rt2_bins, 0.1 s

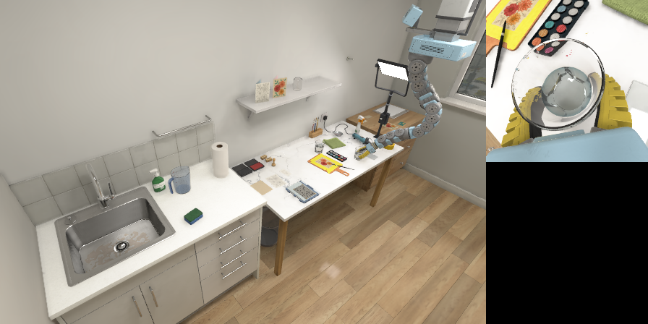R 247 187 39, 51 51 -69, 71 -71 0, 70. Base. Camera -773 2147 1361, 66 -48 -58, -58 -81 0

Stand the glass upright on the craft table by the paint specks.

0 128 128 128 128 128 128 23 128 128 128
